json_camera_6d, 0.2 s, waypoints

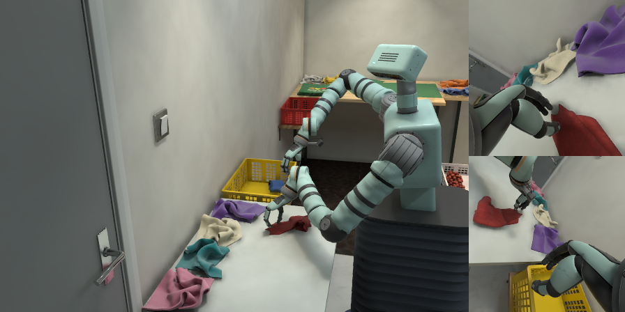R 245 63 1912, 4 93 35, -89 19 -42, 31, tips 13 17 104, 18 61 105, 3 61 105. L 149 251 1692, 1 93 36, 91 -16 39, 24, tips 13 -21 105, 18 -57 105, 3 -57 105. Base. Camera 997, -3 -93 -36
{"right": {"position": [0.245, 0.063, 1.912], "rotation": [0.462, 0.299, -0.835, -0.886, 0.194, -0.420], "gripper": 0.031, "thumb": [0.013, 0.017, 0.104], "index": [0.018, 0.061, 0.105], "middle": [0.003, 0.061, 0.105]}, "left": {"position": [0.149, 0.251, 1.692], "rotation": [-0.422, -0.320, 0.849, 0.907, -0.160, 0.390], "gripper": 0.024, "thumb": [0.013, -0.021, 0.105], "index": [0.018, -0.057, 0.105], "middle": [0.003, -0.057, 0.105]}, "base": [0.000, 0.000, 0.000]}

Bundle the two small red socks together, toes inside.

{"right": {"position": [0.245, 0.063, 1.912], "rotation": [0.462, 0.299, -0.835, -0.886, 0.194, -0.421], "gripper": 0.031, "thumb": [0.012, 0.017, 0.105], "index": [0.017, 0.061, 0.105], "middle": [0.004, 0.060, 0.105]}, "left": {"position": [0.148, 0.262, 1.696], "rotation": [-0.421, -0.320, 0.849, 0.907, -0.160, 0.390], "gripper": 0.024, "thumb": [0.013, -0.021, 0.104], "index": [0.018, -0.058, 0.105], "middle": [0.003, -0.058, 0.106]}, "base": [0.000, 0.000, 0.000]}
